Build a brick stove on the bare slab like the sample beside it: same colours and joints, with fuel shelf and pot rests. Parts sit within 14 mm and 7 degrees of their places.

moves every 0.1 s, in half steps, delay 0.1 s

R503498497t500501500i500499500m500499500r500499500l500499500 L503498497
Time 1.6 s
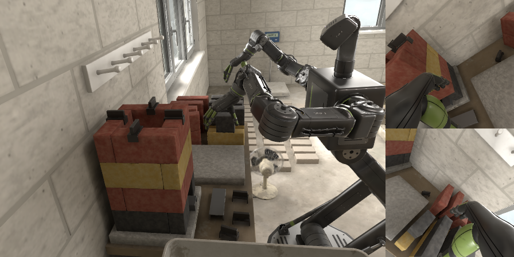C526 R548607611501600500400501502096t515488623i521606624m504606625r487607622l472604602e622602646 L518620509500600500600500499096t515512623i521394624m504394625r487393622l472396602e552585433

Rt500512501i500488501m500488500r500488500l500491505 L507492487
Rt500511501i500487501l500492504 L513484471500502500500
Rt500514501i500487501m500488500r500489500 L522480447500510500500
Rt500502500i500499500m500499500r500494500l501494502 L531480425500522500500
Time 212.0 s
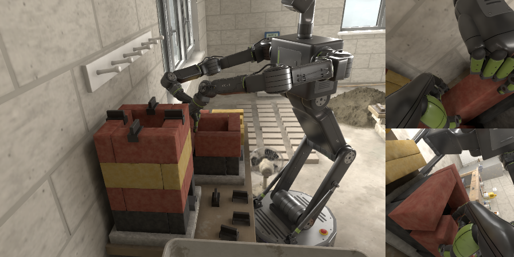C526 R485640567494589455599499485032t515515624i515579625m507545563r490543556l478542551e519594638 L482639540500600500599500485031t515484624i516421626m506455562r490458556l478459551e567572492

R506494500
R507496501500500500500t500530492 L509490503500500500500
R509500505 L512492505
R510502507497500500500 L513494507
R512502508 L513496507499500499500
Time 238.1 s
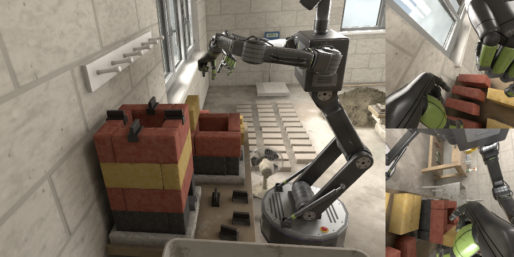C526 R534607647449578464558500419044t515507624i515587626m507544574r490540566l478539560e601589720 L512605630494600496557500418044t515493625i515413626m506456574r490459566l479461559e556558540

R523550502503518497500t500502500i500499500m499500500r500501500l501500500 L516548518499518504500t500498500i500502500m499500500r500501500l500501500
R527558498503526494500t500499500r500500501 L516558523497526506500t500501500i500498500m500500501
R530560495504532493500m500500501l500500501 L521562525496530507500r500500501l500500501
R528560493504534493500 L521562525497532509500
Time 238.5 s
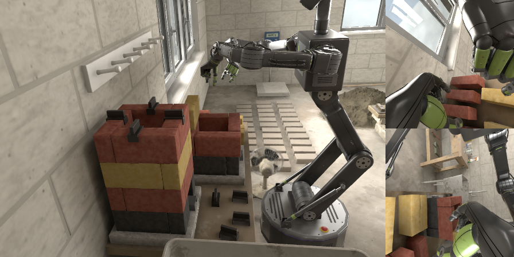C526 R539618648447581473545500410040t515509624i515585626m506544574r490540566l479539559e608592724 L515616635490599495544500410040t515491625i515415626m506456574r490460566l479461559e554564542

R528560490503532494500 L522562523499534507500e495540520
R528560490501532493500 L523562522499534507500e497536521
R526560489501534493500 L525562523499532507500
R525560491503534491500e516512504 L525562520499532507500
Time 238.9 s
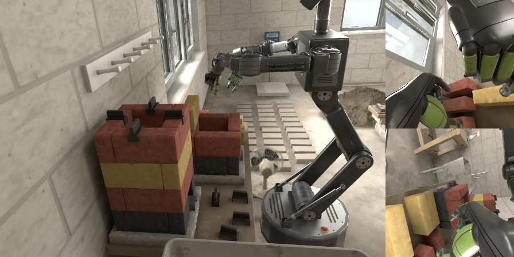C526 R544632647447584489521500402042t515508624i515585626m506544574r490540566l479539560e615595727 L519631640484599496520500402042t515492625i515414626m506456575r490460566l479461560e554572546

R524558489500532492500e511514500 L528560520500532508500
R521558487500532492500e508522497 L526560519500532508500
R519560485500534492500 L526562516502532507500
R518562487498532493500 L526562516502532507500
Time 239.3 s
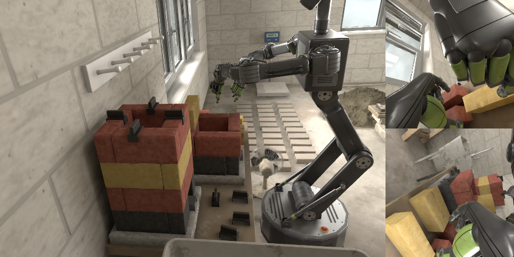C526 R549644646450587500499500400042t515508624i515585626m506544574r490540566l479539560e618599727 L524643645479598500498500400042t515492625i515414626m506456575r490460566l479461560e554582550

R518568492500528494500 L526570513502526507500
R517572497501520496500 L524572512502520504500
R513562498500512497500 L517562508500512503500
R507544501500504500500 L509544503
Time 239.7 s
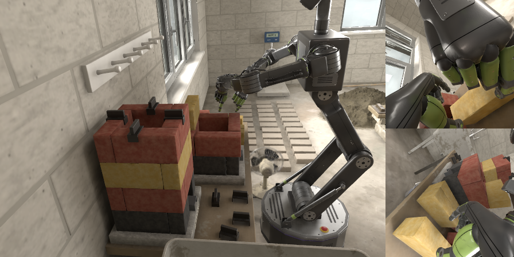C526 R553662644456589510478500402042t515508624i515585626m506544574r490540566l479539560e620608724 L529660649475597506477500403042t515492625i515414626m506456575r490460566l479461560e556593554

R504522501 L504522498
hold
hold
hold
R501510499 L500510500
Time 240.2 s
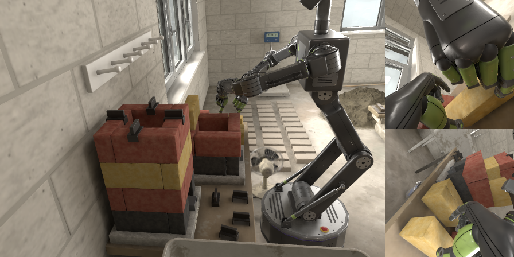C526 R554666645456589510477500403042t515508624i515585626m506544574r490540566l479539560e622611723 L530665649475597506477500403042t515492625i515414626m506456575r490460566l479461560e557597555

R501526501 L499526501500498500500
R501538501 L499540501e509520514
R503542500 L500546500e509524519
R503538500 L501540499
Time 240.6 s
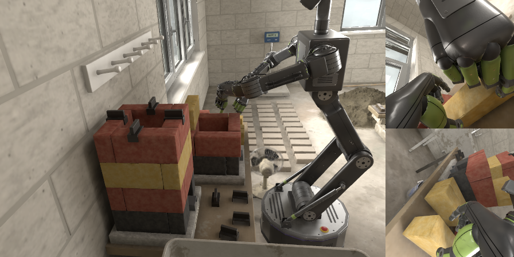C526 R554672645456589511477500403042t515508624i515585626m506544574r490540566l479539560e623612723 L529670650475597506477500403042t515492625i515414626m506456575r490460566l479461560e558600557

R503528500 L501530499
R503514497 L501514499
hold
hold
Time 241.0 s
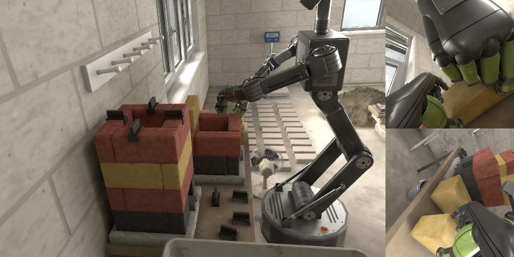C526 R554678645456589510477500403042t515508624i515585626m506544574r490540566l479539560e623615721 L529677650475597506477500403042t515492625i515414626m506456575r490460566l479461560e560605559

L503498497
Rt500505500i500496500 Lt500496500i500504500
hold
Lt500496500i500504500
Rt500504500i500496500 Lt500497500i500505500
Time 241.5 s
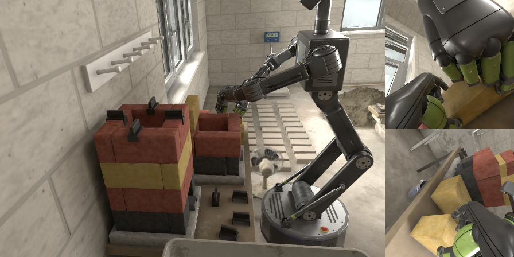C526 R554678645456589510477500403037t515511624i515583626m506544574r490540566l479539560e623615721 L529677650475597506477500403038t515490625i515417626m506456575r490460566l479461560e560605559

R501498499 Lt500497500
Rt500503500i500501500 Lt500502500i500505500
Rt500503500i500496500r500500499 Lt500496500i500505500m500500499
Rt501515498i501484498m500500497r500500497l500500498 Lt501484498i502516497m500500497r500500498l500500498
Rt501525495i502472494 Lt502472495i503526494r500500497l501500497
Rt502528493i503469492m500500497r500500497l501500497 Lt502470493i503529492m500500497
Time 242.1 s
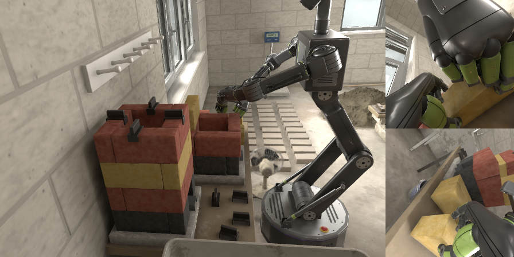C526 R554678645456589510477500403032t515515624i515581626m506544574r490540565l479539559e623615721 L529677650475597506477500403033t515488625i515422626m506456574r490460566l479461559e560605559

R501496499t502530493i503468492m500500497r500500497 L503496497t502468493i503531492m500500497r500500497l501499497
R501490499m500500497l501501497 L503490497t502469493m500500497r500500497
R501482499m500500497r500500497 L501482499i504531491m500500497l500500498
R501470499t502530492m500500497r500500497l500500498 L501468499i504532491m500500497r500500497l500500498
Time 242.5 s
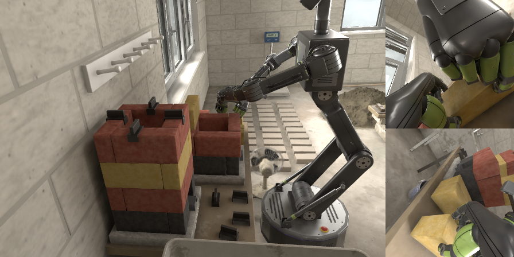C526 R554678645456589511477500403031t515516624i515580625m506544569r491540562l479539556e623615721 L529677650475597506477500403031t515486624i515422625m506456570r490460562l479460556e560605559

R500458497m500500497l500500498 L503456500
R503454497m500500497r500501497l500500498 L503446500m500500497r500500497l500499498
R504450496 L504440498
R504466496m500500497l500501498 L504456498m500500497r500499498l500499498
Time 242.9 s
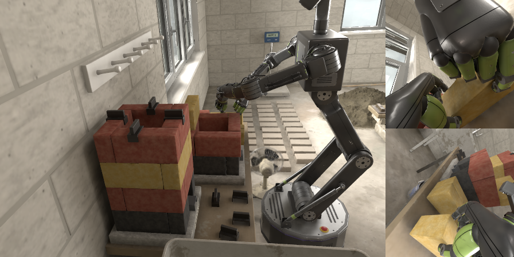C526 R554672645456589510477500403031t515516624i515579625m506544566r491540559l479540553e623612723 L529672650475597505477500403032t516486625i514423625m506456566r491460559l479460553e558601557

R503484497m500501498r499501499
L504490498
Lm500499499r499499499l500499499
R503492497r500501499l500501499 L504486498
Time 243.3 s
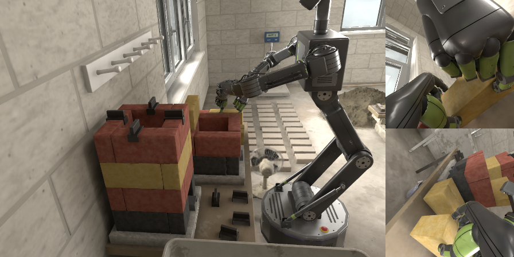C526 R554668645456589510477500403031t515516624i515579625m506545563r490541557l479541551e623611723 L529668650475597505477500403032t515486625i514423625m506456563r491459557l478459552e558599556

R503480497 L504474498
R503462497 L503456497r500498499
R504444498 L503436497e489468498
R504430498 L503424497e487458496
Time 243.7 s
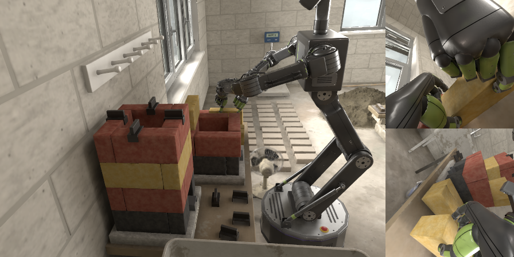C526 R554665645456589510477500403031t515516624i515579625m506545563r490542556l478542551e622610724 L529664650475597506477500403032t515487625i515423625m506455563r490458556l478458551e557597556

R504424496 L503420497e488456495
R504428496 L503422497e491460495
R506444497 L503438497e494468497
R504458498 L503454497t500469492e497482500
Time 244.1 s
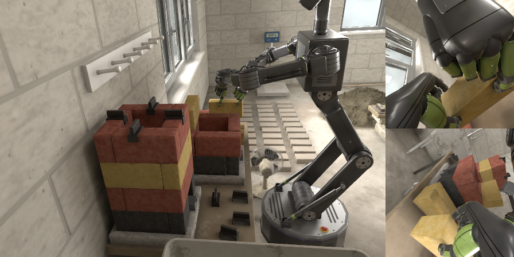C526 R554650645456589511477500403031t515516624i515579625m506545563r490542556l478542551e621604726 L529650650475597506477500403032t516487625i515423625m506455563r490457556l478458551e555588554

R503476497 L503472497e499492501
Le499496504
hold
hold
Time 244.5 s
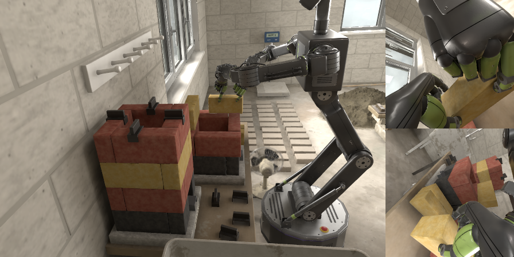C526 R554646645456589511477500403031t515516624i515579625m506545563r490542556l478542551e620602727 L529645650475597506477500403032t515486624i515423625m506455563r490457556l478458551e554586553

B500500501
R506494497 B500505511
B500512528
B499518544
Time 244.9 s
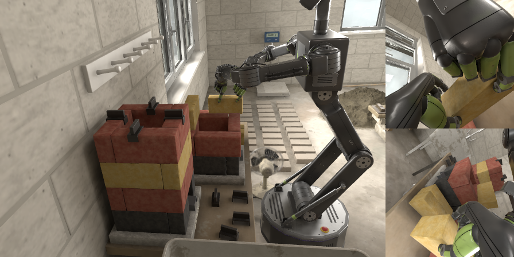C526 R553646644456589510478500402031t515516624i515579625m506545563r490542556l478542551e618602726 L528645649475597505478500402032t515486624i515423625m506455563r490457556l478458551e555586551

B499521551
B499520547
B499514532
hold
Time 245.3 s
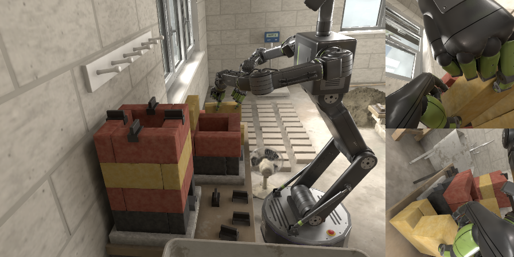C526 R547646617455589503494500400031t515516624i515579625m506545563r490542556l478542551e600602711 L522645618475597502494500400032t515487624i515423625m506455563r490457556l478458551e562586529

hold
hold
hold
hold
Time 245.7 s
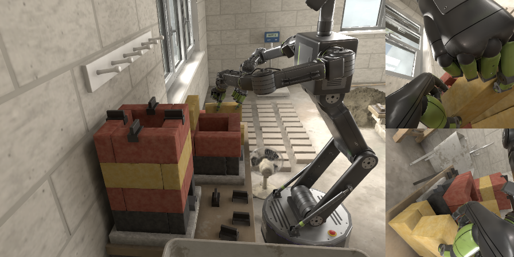C526 R548646619455589502494500400031t515516624i514579625m506545563r490542556l478542551e599602710 L522645619474597501494499400032t515487624i515423625m506455563r490457556l478458551e564586527

hold
hold
hold
hold
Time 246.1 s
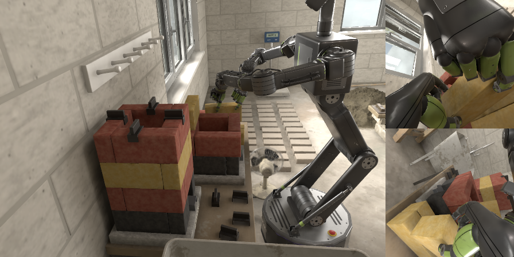C526 R547646617455589503494500400031t514516624i514579625m506545563r490542556l478542551e598602709 L522645617474597501495500400032t515487624i515423625m506455563r490457556l478458551e564586527

hold
R504476498 L506472497
R504456496 L504452496t499468493
R504434496 L504428496
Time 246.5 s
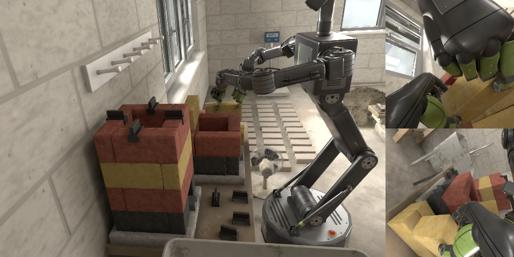C526 R547643618455589502494500400031t515516624i515579625m506545563r490542556l478542551e598602709 L522642618474597501494500400032t515487624i515423625m506455563r490457556l478458551e564585527

R506418497 L506412497501500501500
R506404497500502503500 L504398498500502503500
R506398497502502504500 L504392498500502503500
R505398491502502504500 L503392494502502504500e500446500
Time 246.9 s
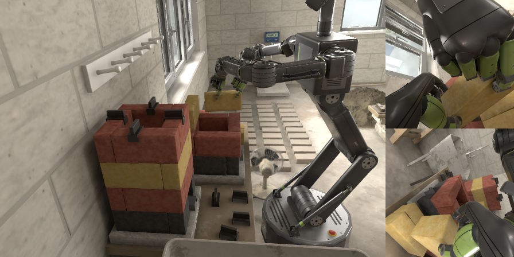C526 R547626618454589503493500400031t514516624i515579625m506545563r490542556l478542551e595596710 L522625618473596501494500400032t515487625i515423625m506455563r490457556l478458551e563577525

R501402482500502503500 L499396483500502506500e504444493
R493410461499502504500 L491406459500500506500e506458479
R488420440 L485416440502500504500e509468467
R483424427502502504500 L479420429502502504500e513472460
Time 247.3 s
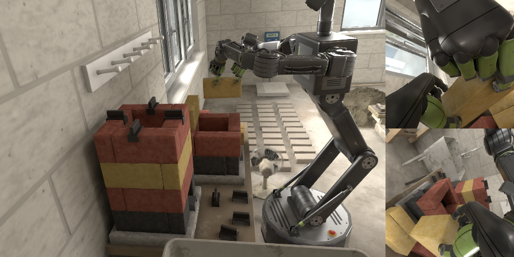C526 R546606612452587504492500400031t515516624i514579625m506545563r490542556l478542551e586588704 L521605613470595502493500400032t515487625i515423625m506455563r490457556l478458551e564567522

R482428426502502504500 L477422424500502506500e513476463
R482432426499502504500 L477426424500502506500e514480464
R483440424499502504500 L479436423500502506500e514486464
R481462417500502506500 L477458416500500506500e515500457
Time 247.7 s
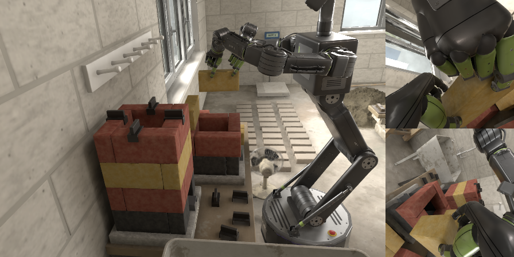C526 R541594598450586505491500400031t515516624i514579625m506545563r490542556l478542551e571580688 L516593599467594503491500400032t515487625i515423625m506455563r490457556l478458551e567562513

R478480406500502506500 L473478406500500506500e517510453
R474492402499502504500 L470490401502502504500e517512456
R472496401499502504500 L468494399500502506500e518512460
R475496403497502506500 L470494403e520512464
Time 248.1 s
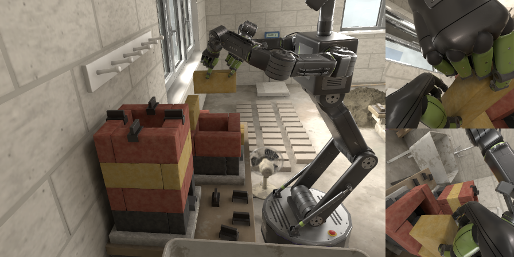C526 R533589576448585506489501401031t514516624i514579625m506545563r490542556l478542551e562575669 L509588578464593504489500401032t516487625i515423625m506455563r490457556l478458551e571563502

R478494403497502506500 L472492403500500506500t497468492e516512468
R477492405499502507500 L471490405500502506500e512510476
R477494405 L471492405500502506500e509508481
R475496406499502504500 L470494406500502506500e511506485
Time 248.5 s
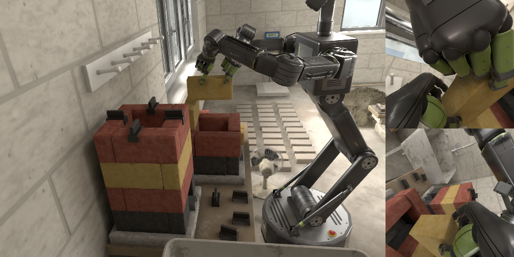C526 R527589555445583508488501401031t514516624i514579625m506545563r490542556l478542551e559572649 L502588557461592505488500401032t516487625i515423625m506455563r490457556l478458551e575565494

R478498406499502504500e510468413 L471496408500500506500e508506491
R480496407499502507500e518446419 L473492409500500506500e501502499
R483496416e524444421 L476494417499502507500e497502506
R488510437e523466437 L482508440e495506506
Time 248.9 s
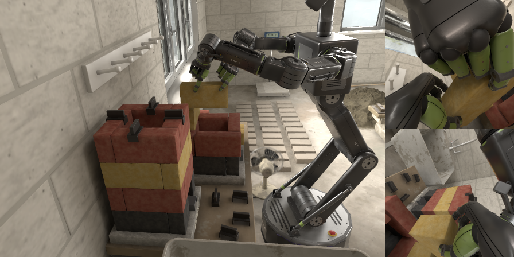C526 R520590534443581509486501401031t513516624i514579625m506545563r490542556l478542551e561565630 L496588536458590506487501401032t516487625i515423625m506455563r490457556l478458551e578566491

R494526459499500504500e517490456 L489528459e496514504
R501552482e505516477 L494552483499500504500e500528497
R506572497497500503500 L500572497e504540490
R509580503497502503500 L502578504500502503500e504540493
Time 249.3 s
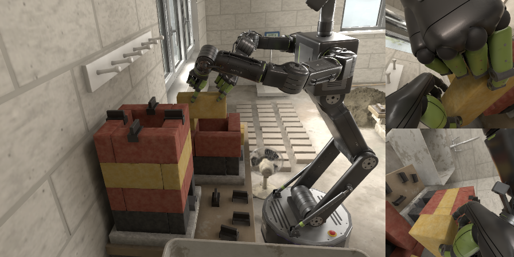C526 R517599526441580510485501401031t513516624i514579625m506545563r490542556l478542551e564561620 L493598528456590506486500401032t516487625i515423625m506455563r490457556l478458551e578570489

R509574503 L503572503e504540498
R510556501e497546494 L504554501500500503500e497532500
R510536501e500536494 L504536501e500524503
R509516503e501518496 L504512504e495508506
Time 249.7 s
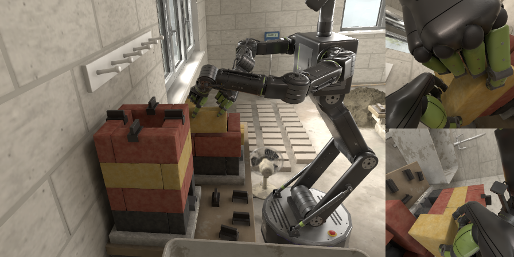C526 R517614526441580509485500401031t513516624i514579625m506545563r490542556l478542551e563571621 L493613528456589507486500401032t516487625i515423625m506455563r490457556l478458551e580578487

Lt496469492i504531491e492504509
L503490506
hold
R507496504
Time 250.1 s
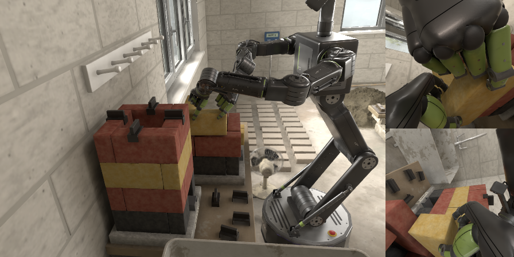C526 R517616526441580509485500401031t514516624i514579625m506545563r490542556l478542551e563572620 L493615529455589507486500401032t516486624i516423626m506455563r490457556l478458551e580580487

R507498507 L503494506
R507500510 L503498508499502501500
R507502510499502501500 L503500511
R507502510 L503498514499502501500
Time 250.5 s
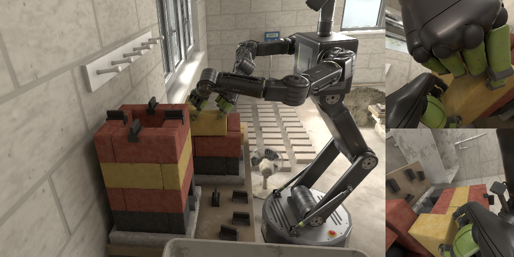C526 R517616527441580509484500401031t514516624i514579625m506545563r490542556l478542551e563573621 L493616529455589507485500401032t516486624i516423626m506455563r490457556l478458551e580580487

R509502511 L503498514
R507502510500502500500 L503500511499502501500
R507504507 L503502508e490500510
R509506505 L503502506e492500509
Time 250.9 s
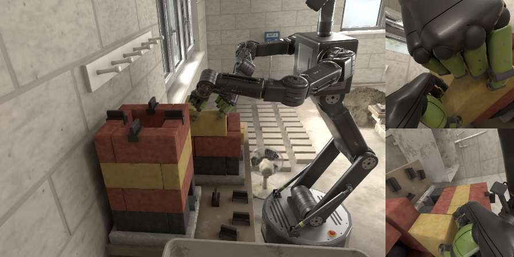C526 R517618528441580510483500401031t514516624i514579625m506545563r490542556l478542551e562574622 L493617531456589506484499401032t516486624i517423626m506455563r490457556l478458551e580581488

R507506504 L503502503e492504509
R507508504 L503506503e496506507
R507512504 L504510504e493506507
R504492504 L504488504
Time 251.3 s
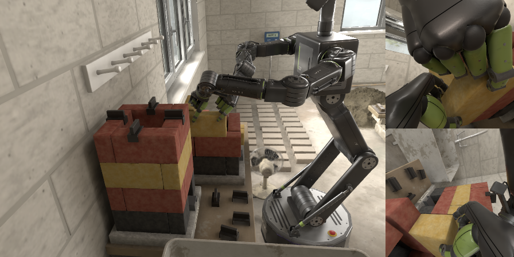C526 R517619528440580510483499401031t512516624i514580625m506545563r490542556l478542551e562575622 L493618531455589507485500401032t515487624i516424625m506455563r490457556l478458551e580581488

hold
hold
hold
hold
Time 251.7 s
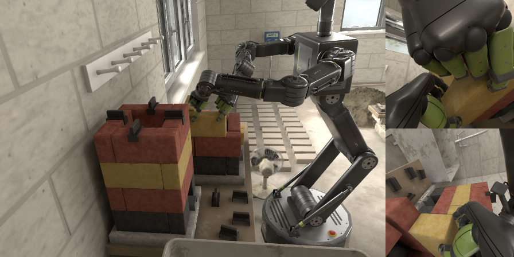C526 R516619528441580510483500401031t514516624i514579625m506545563r490542556l478542551e562574622 L493618531456589506484499401032t515487624i516424625m506455563r490457556l478458551e579581488

hold
R506492503 L507488504500500500500
hold
hold
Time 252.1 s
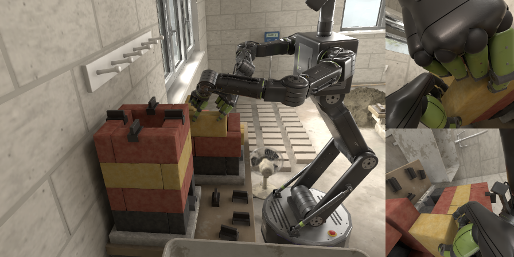C526 R517618528441580510483500401031t515516624i514579625m506545563r490542556l478542551e562574622 L493617531456590507485500401032t515487624i517424626m506455563r490457556l478458551e580581488

hold
R506492503 L507488504500500500500t499468493
hold
hold
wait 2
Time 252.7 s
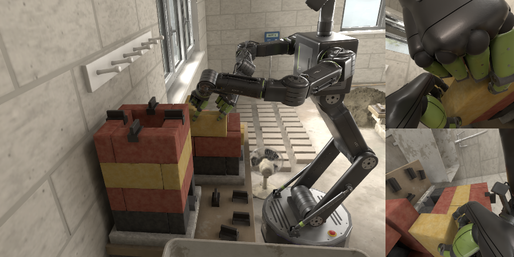C526 R517618527441580510483500401031t516516624i514579625m506545563r490542556l478542551e563574621 L493617531456590507485500401032t515487624i517424626m506455563r490457556l478458551e580581487

R506492503t500531492r500501500 L506488503
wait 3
Rt500529493i504470493 Lt500470494i502529492
R504496504t500514498i502485498 L504496504t500485498i501514497
Rt500499500i499500500 Lt500501500i500499500
Rt500498500i499502500 Lt499502500i500497500
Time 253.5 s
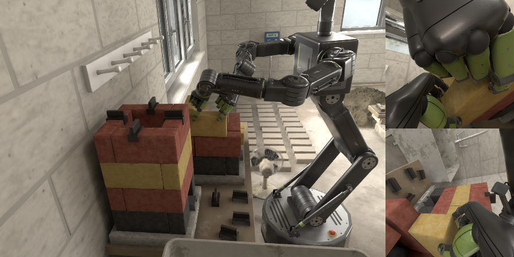C526 R517618527441580510483500401032t516515624i515579626m506545563r490543556l478542550e563574621 L493617531456590507485500401033t515488625i517424626m506455563r490457556l478458551e580581487

Rt500496500i499504500 Lt499504500i500495500
Rt499490500i500509500m500499503r500499502l500499502 Lt499507499i499490500m500501503r500502502l500501502
Rt500492500i501509500m500499507r500497504l500499503 L503504503t500505499i499492500m500501507r500501504l500501503
Rt500495500i501504500m500498508r500498506l501498506 Lt500502500m500501508r500502507l501502506
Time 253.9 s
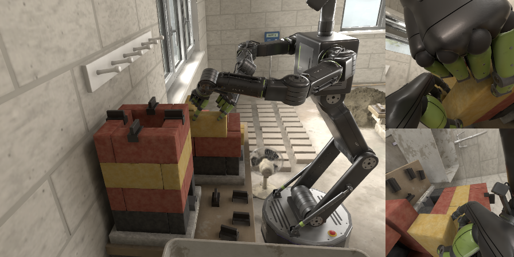C526 R517617527440580510483500401039t516510625i514585626m506545564r490543556l478542551e563574621 L494616531456589507485500401041t515493624i517418626m506456563r490457556l478458551e580580488

Rt500500499i501498500m500500506r500499504l500499503 Lt500499501i499499500m500500506l500501503
Rt500501500m500500504 Lt500498501m500500505r500500504
Rm500500503r500500502l500500502 Lt500498500r500500502l500500502
Rm500500502 Lr500500502
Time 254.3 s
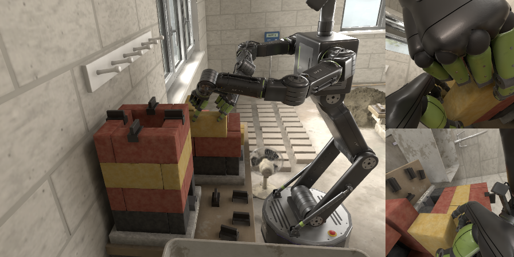C526 R517618527441580510483500401044t515506624i515588626m506544572r490541562l478540555e563574621 L493617531456590507485500401045t515495625i515413626m506457572r490459563l478460556e579581488

Rr500500502
Rr500500502l500500502 Lr500500502l500500502
Rr500500502 Lr500501501
L500486503499502501500r500501501
Rr500500501 L497468503500502503500l501501501
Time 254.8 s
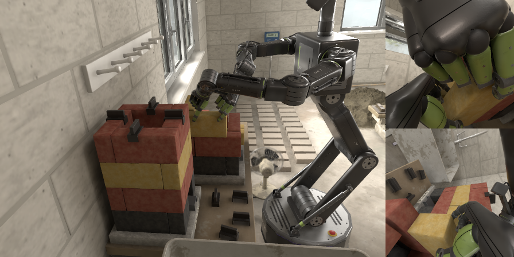C526 R517618527441580510483500401044t515507625i515587626m506543574r490540565l478540558e563574621 L494617531456590507485500401044t515494624i515413626m506457574r490459566l478460559e579581488

Rl501499501 L500440500
L507412493499496499500
L520402478498488493500
L535406462498478487500e520448478
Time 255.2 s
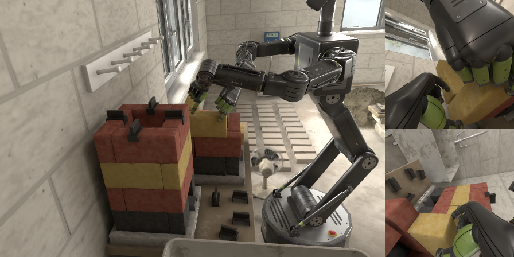C526 R517618527441580510483500401044t515507625i515587626m506543574r490540566l479539559e563574621 L493608531455589507484500401044t515494624i515413626m506457574r490460566l479461560e579576488

L549424444501472484500
L558448431502470483500
L565470424501470482500
L571480424501470482500
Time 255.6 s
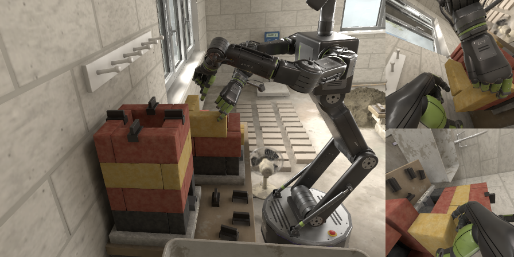C526 R517618527441580510483500401044t515507625i515587626m506543574r490540566l479539560e563574621 L503589518465594499504500400044t515494624i515413626m506457574r490460566l479461560e586567480

L580488435504470481500
L592488451505470483500
L602488472505470483500e583502452
L606488492506470481500e582500459
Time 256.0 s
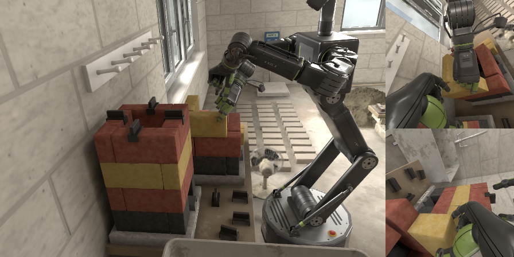C526 R517618527441580510483500401044t515507625i515587626m506543574r490540566l479539560e563574621 L521587503479598494527500404044t515494624i515413626m506457574r490460566l479461560e602568468

L607490512508470483500
L604490526509470484500
L599492537509472484500
L594490543508476486500
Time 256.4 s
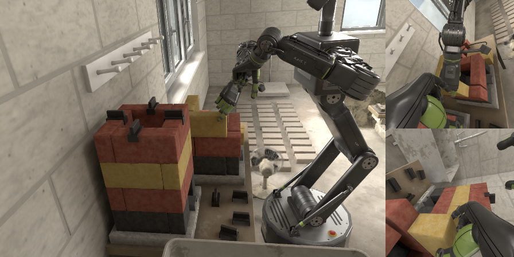C526 R517618527441580510483500401044t515507625i515587626m506543574r490540566l479539560e563574621 L545585504492600496549500413044t515494624i515413626m506457574r490460566l479461560e620569460

L579492541505484491500
L558494532504494496500
R503488506 L533494520
R503470508 L513496509
